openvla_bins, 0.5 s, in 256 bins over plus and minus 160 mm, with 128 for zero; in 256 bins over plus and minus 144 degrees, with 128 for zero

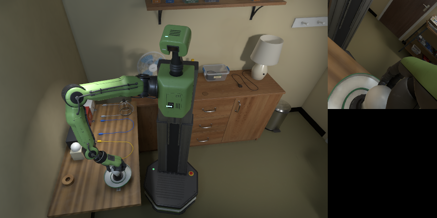R -271 341 1099, -5 79 61, 98 -9 19, 49, tips 15 14 124, 24 78 126, 7 78 126, -10 40 66. Base. Camera 1120, 0 -73 -68

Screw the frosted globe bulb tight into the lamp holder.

128 128 128 128 129 129 84 129 142 125 128 119 126 127 121 126 128 128 124 128 128 128
